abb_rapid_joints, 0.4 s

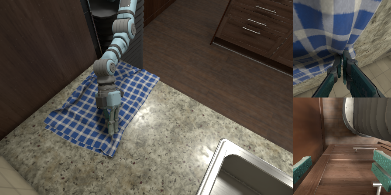R joints -16 13 125 13 -109 8, 223 -252 737, 0 0 -100, 0 100 0, 120. L joints 57 27 39 -5 -55 -8, 624 548 936, 54 49 -68, -27 87 41, 2. Torso joints 331. Camera 747 768 1527, -46 -28 -85, -57 82 3
T_ROB_R: MoveAbsJ [-15.8,13.2,125.2,13.3,-108.5,8.0], vmax, fine, tool0;
T_ROB_R: g_MoveTo 120.0;
T_ROB_L: MoveAbsJ [57.5,26.7,39.1,-4.8,-55.5,-8.4], vmax, fine, tool0;
T_ROB_L: g_MoveTo 1.9;
Set_torso [331.4];

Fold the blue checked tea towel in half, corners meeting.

T_ROB_R: MoveAbsJ [-15.8,13.1,125.2,13.3,-108.5,7.9], vmax, fine, tool0;
T_ROB_L: MoveAbsJ [59.9,27.2,37.2,-4.6,-55.6,-9.8], vmax, fine, tool0;
T_ROB_L: g_MoveTo 0.0;
